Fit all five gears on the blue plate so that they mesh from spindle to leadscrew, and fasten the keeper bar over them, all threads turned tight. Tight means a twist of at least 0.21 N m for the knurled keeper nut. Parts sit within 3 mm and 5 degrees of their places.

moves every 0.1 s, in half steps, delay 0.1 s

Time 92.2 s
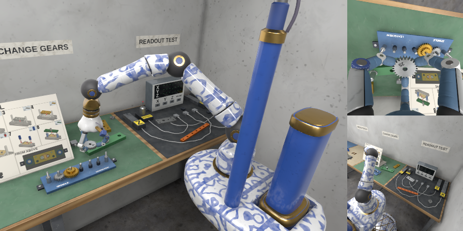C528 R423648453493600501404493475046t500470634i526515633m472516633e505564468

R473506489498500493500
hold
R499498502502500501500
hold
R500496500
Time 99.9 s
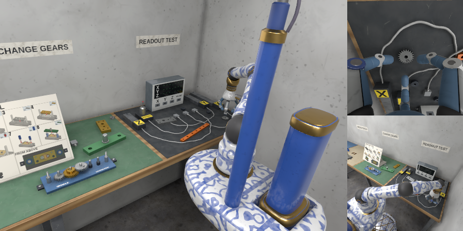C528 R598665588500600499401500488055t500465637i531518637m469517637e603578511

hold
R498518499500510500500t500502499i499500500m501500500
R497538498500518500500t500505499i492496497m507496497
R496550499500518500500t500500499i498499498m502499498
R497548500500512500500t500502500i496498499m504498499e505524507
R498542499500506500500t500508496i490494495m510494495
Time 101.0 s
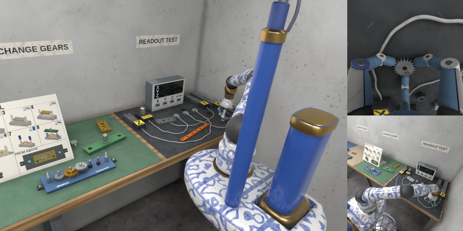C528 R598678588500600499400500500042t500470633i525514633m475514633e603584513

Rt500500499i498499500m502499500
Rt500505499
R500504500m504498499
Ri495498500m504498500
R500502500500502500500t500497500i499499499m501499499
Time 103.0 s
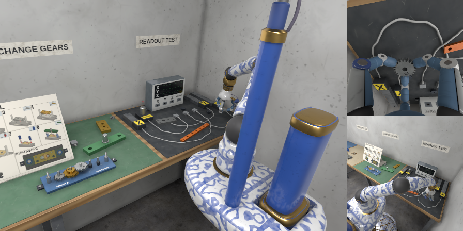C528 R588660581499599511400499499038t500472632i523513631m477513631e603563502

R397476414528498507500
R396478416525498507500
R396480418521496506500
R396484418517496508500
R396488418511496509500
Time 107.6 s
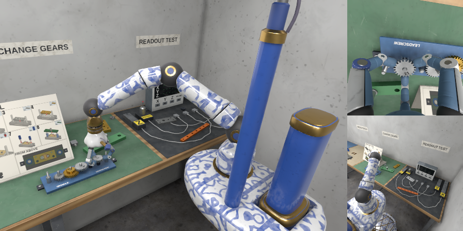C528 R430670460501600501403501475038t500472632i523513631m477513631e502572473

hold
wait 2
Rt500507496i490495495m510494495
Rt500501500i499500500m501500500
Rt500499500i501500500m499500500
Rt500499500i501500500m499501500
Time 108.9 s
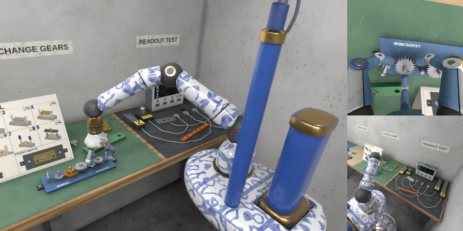C528 R430669460500600501403501475047t500467633i527515632m473515632e502572473

R501428506i501500501m499501501
R505428529504506508500t500501500i501501501
R510440556508514519500t500501501
R516462586511522529500i501501501m499501501
R518484606511528534500e567446528
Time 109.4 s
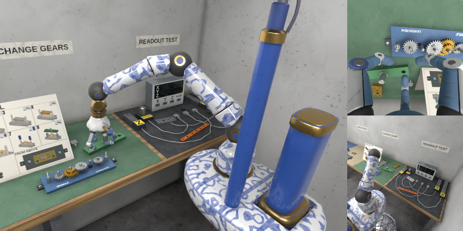C528 R431652468491600505402492481049t500467633i528516633m472516633e510561474

R518496616510532539500e567454525
R518498616511530541500
R517498605508526539500
R515498591504522534500
R511498567503516525500
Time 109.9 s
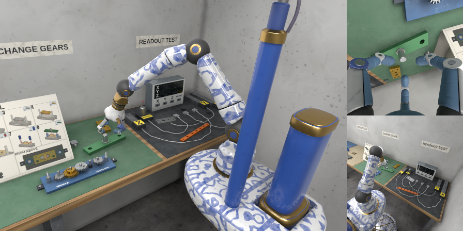C528 R435651497461590518408460504050t500467634i528516634m471516634e526549478

R507498543502510517500
R504500521501506508500
hold
hold
hold
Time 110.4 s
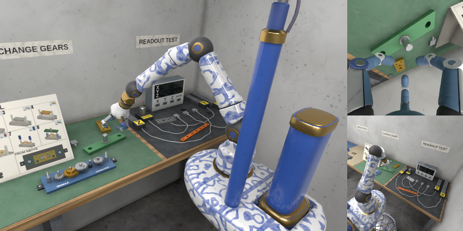C528 R436651505453586522414450510050t500467634i528516634m471516634e529547478

B502501500
B507502500
B515505500
B524508500
B531510500
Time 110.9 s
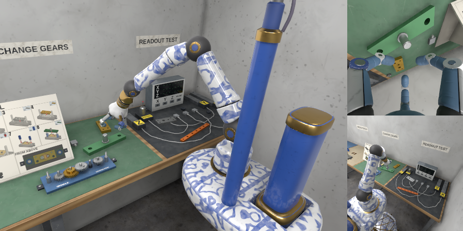C528 R432651508453586522414450510050t500467634i528516634m471516634e526547480

B536511501
B539513501
B541514501
B541514500
B539512500
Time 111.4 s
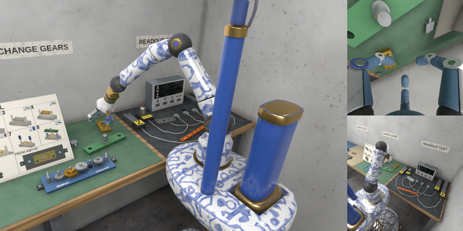C528 R415651519454586522414451510050t500467634i528516634m471516634e510547491

B535511500
B530510501
B524508501
B516505500
B507502500
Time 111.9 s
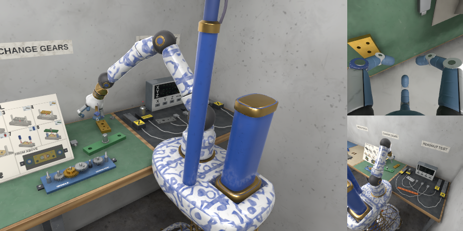C528 R401651528454586522414451510050t500467634i528516634m471516634e495547501

hold
hold
hold
hold
R508500519497504495500
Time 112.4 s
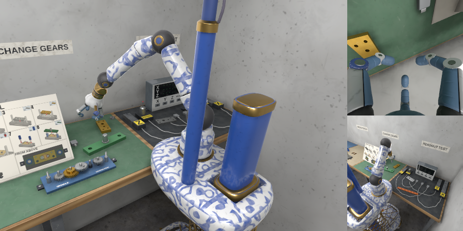C528 R400651529453586522414451510050t500467634i528516634m471516634e493547502

R516500541492508491500
R528502565484514485500
R537504580479520478500
R545504591477524474500
R549506600477526471500
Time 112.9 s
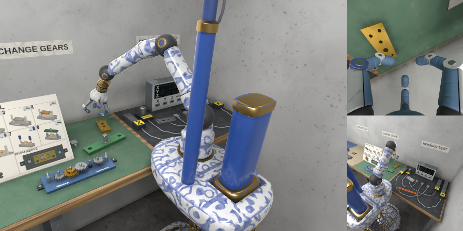C528 R407652543468593516410464526050t500467634i528516634m471516634e496552512

R551510604476528469500
R549516602478528467500
R546530590482526471500
R539542574487522475500
R522550543494514485500
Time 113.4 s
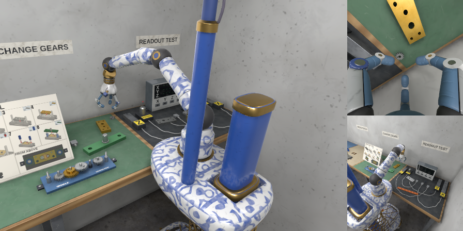C528 R421657568496600501414496551050t500467634i528516634m471516634e492570525

R508548516499504494500
R500530503501500498500
hold
hold
hold
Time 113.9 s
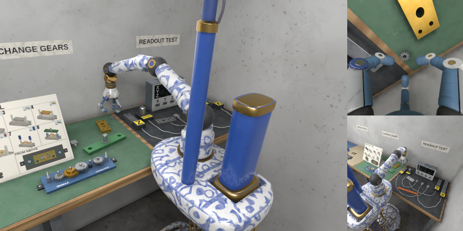C528 R423665571501600499416501554050t500467634i528516634m471516634e488581528

hold
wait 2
R501520498500506500500t500505499i496498499m504498499
R501542498500510500500
R502550501500510500500i496498499m504498499
R502546501500508500500
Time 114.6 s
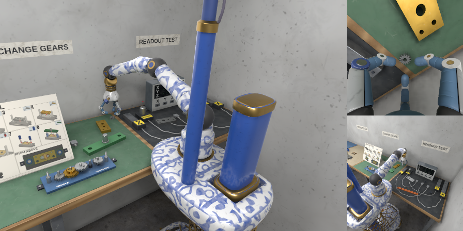C528 R423670571501600499418501558043t500471633i526515633m474515633e487582528

R500540500e498524509
R500534500
R500520500
hold
hold
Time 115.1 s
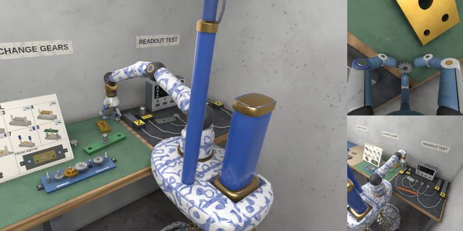C528 R423678571501600499420501560040t500472633i524514632m476514632e486587530

Rt500507500i496497500m504498500
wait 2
Rt500503500i496498500m504498500
Ri496498501
Rt500499501i500500501m501499501
Rt500500499i497498498m503498498
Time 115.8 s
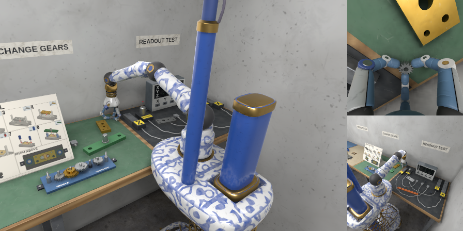C528 R423678571501600499420501560028t500479632i520511633m480512632e486587530

Rt500503497i493496496m507496496
Rt500506496i490494494m510494494
Rm509495495
R500498500i491496495
R500480500
R500458500
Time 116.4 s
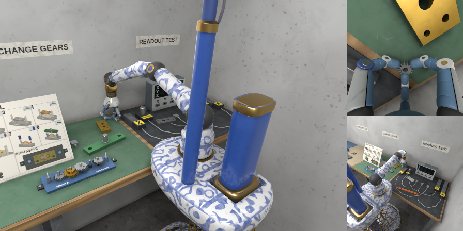C528 R423679571501600499420501560026t500480631i518510631m481510631e486587530

R502436497502498501500
R504426488505496504500
R510426462512486514500
R517434430520476523500
R526446406528470529500e586362443
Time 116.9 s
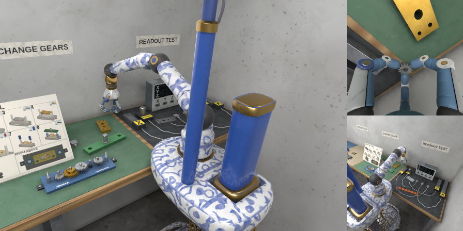C528 R423663568496600503417495556026t500480631i518510631m481510631e492573527

R527458394534466532500
R525470400532468528500
R524476415525474523500
R515484438518480516500
R509490459513488510500
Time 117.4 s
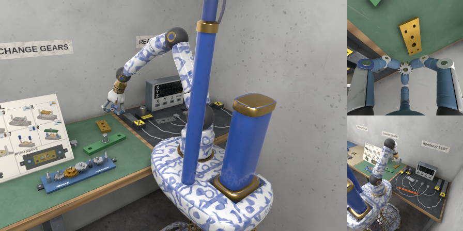C528 R428652545467591525412461527026t500480631i518510631m481510631e507542506

R505496481506494505500
Ri492495495
hold
hold
R498500499
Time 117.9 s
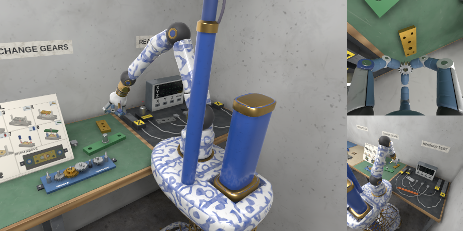C528 R430651540461588528413455519026t500480631i518510631m481510631e508538499

B497502500
B491505500
B484510500
B478514500
B473517500
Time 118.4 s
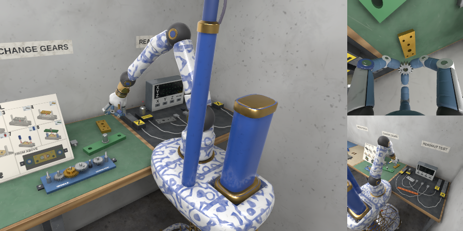C528 R430651536461588528413455519026t500480631i519510631m481510631e508538495

B468519500
B463522500
B459525500
B457526500
B456527500
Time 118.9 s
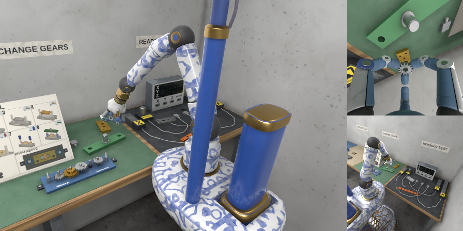C528 R432651516461588528413455519026t500480631i519510631m481510631e510538475

B456527500
B457527500
B458526500
B460524500
B463522500
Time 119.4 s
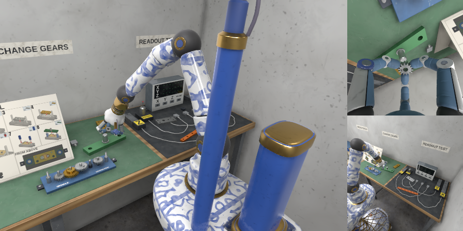C528 R435651489461588528413455519026t500480631i519510631m481510631e513538448

B468519500
B474517500
B479513500
B485509500
B491505500
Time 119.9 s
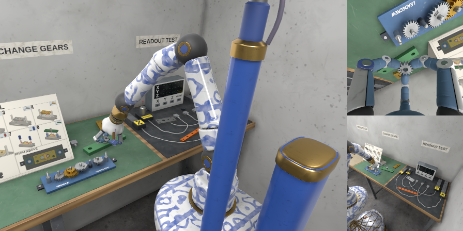C528 R437651471461588528413455519026t500480631i519510631m481510631e515538430

hold
hold
hold
hold
hold
